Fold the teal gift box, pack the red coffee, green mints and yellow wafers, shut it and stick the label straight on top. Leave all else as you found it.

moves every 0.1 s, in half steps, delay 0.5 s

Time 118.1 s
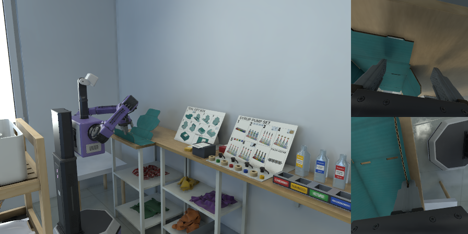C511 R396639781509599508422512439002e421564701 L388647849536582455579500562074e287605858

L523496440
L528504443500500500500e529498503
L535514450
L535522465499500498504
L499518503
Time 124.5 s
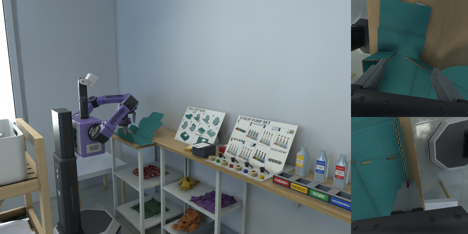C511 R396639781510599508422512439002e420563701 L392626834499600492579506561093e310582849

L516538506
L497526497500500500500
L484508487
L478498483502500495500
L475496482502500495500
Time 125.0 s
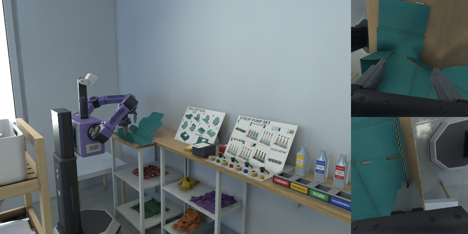C511 R396639781510599508422513439002e421563701 L395628835494599489579512560093e315582847

L475498482503500497500
L474500480e477502508
L476502480499500503500
L478506483499500503500
L485514489507500491500
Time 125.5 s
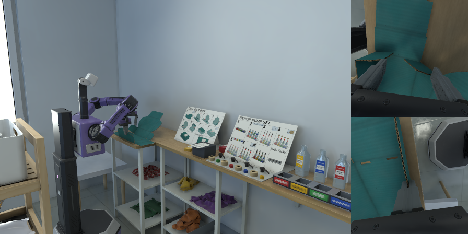C511 R396639781510599508422513439002e421563701 L393632833493599487579513560093e314583848

L493522494515500479500
L497520497514500481500
L499516498506500493496
L499512498499500503500
L499512498498502505491
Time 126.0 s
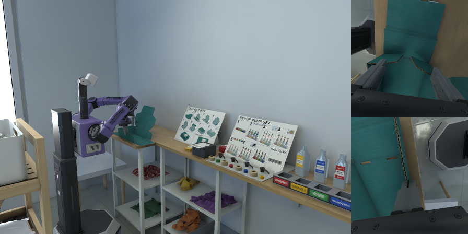C511 R396639781510599508422513439002e421564701 L388632829494599489579512560093e309583849

L500518500
L501522502499500503500
hold
R503508501498500501522 L501522502499500503500
R501504502
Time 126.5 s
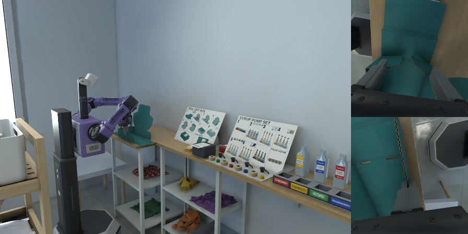C511 R396639781510599508422513439002e421564701 L386634828503600496579500561084e304584851

R501498502498502501500
hold
R506496498502502504510
R525510476510500518500
R546522455520498533540
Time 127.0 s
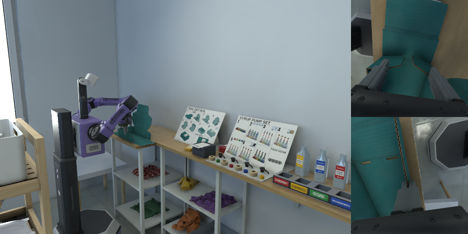C511 R396640780510599508422513439020e421564701 L386634828503600495579501561083e304584851

R562530441526496541540e581602357
R568530441529496542523
R567526452531498537500
R564520466531500532500
R562516476531500528500
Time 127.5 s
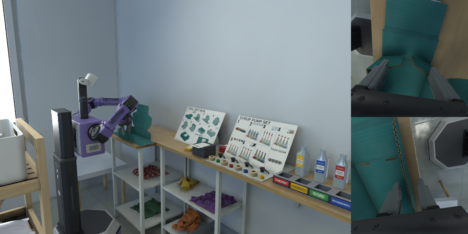C511 R398640778504599511421510440049e426568692 L386634828503600495579500561083e304584851

R562512487530500524460
R556506509522500517460
R544502531513500510463
R527500554504500505500
R509500568
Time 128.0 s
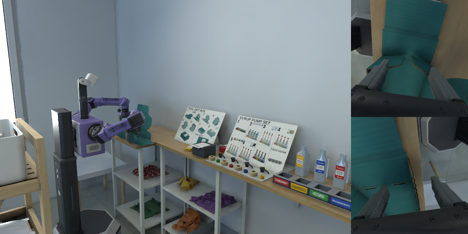C511 R411645767477592532421501439087e435589667 L386634828503600495579500561083e304584851

R493504570
R479506568
R462510555e511488552
R459510537502500499492
R494508496
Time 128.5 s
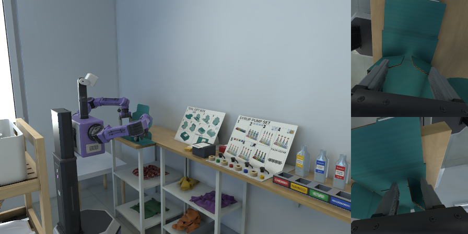C511 R422646771465582545421500439045e437596665 L386634828503600496579500561083e304584851

R545504457500502500525
R586500431
R604498428500500500540
R611496449500500500531
R608498472
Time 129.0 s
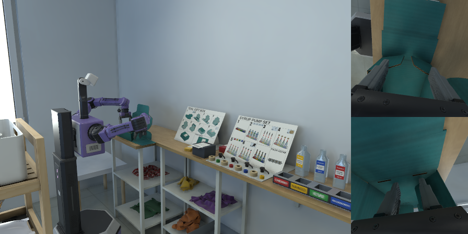C511 R415647783465582545421500439037e439593674 L386634828504600496579500561083e304584851

R576500490
hold
R512502502
hold
hold
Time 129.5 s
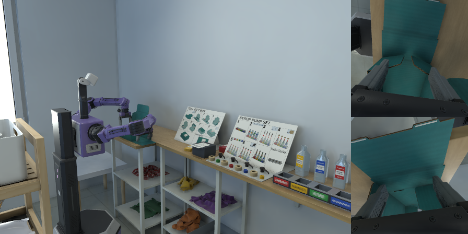C511 R435646770466582546420501440093e437598663 L386634828503600496579500561083e303584851

hold
hold
R506502504
R506504504
R506504504
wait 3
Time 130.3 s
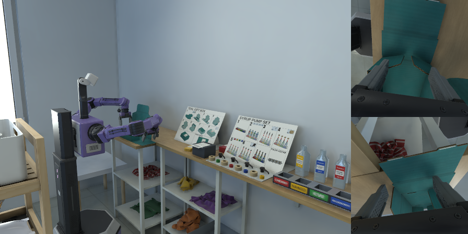C511 R442646769466582546420501440093e437598664 L386634828503600496579500561083e304584851

R504502509500496500500
R503502518500494500500e509506520
R493502529498494501500e510500528
R480502539
R473502540
R475502532
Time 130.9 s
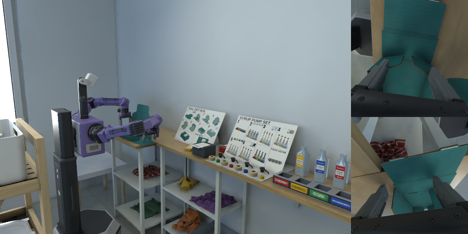C511 R442647770465582546421501439093e437598665 L386634828503600496579500561083e304584851

R470502506
R463500485501500502478
R461500486
R461502501500500500474
R457502516
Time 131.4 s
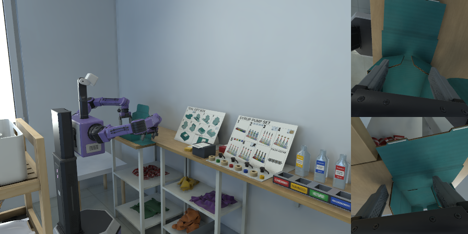C511 R438647777464582544422500437093e439597671 L386634828503600496579500561083e304584851

R453500527
R458502535
R463506540501498502489
R464508548
R462510553500500500514e508492549
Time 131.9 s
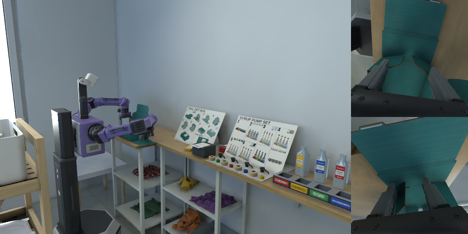C511 R429646776464582545422500437055e438596669 L386634828503600495579500561083e304584851

R458512555
R461510551500500500540
R475506534501500502536
R490504517
hold
